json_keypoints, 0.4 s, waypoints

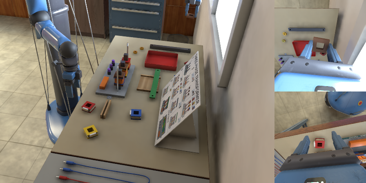R 384 -286 873, 0 -1 -100, -48 88 -1, 75. L 503 584 1053, 0 0 -100, 94 34 0, 49. Base. Camera 1269 -906 1672, -49 63 -61, 77 64 4
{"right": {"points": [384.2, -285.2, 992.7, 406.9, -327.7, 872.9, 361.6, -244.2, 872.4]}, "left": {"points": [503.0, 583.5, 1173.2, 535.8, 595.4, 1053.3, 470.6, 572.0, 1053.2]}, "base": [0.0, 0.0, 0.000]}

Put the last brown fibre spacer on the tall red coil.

{"right": {"points": [461.7, -266.9, 975.0, 475.6, -312.7, 855.2, 448.5, -221.7, 854.8]}, "left": {"points": [496.7, 440.3, 1144.8, 524.3, 451.5, 1024.8, 469.6, 428.2, 1024.7]}, "base": [-0.1, 0.2, 0.000]}
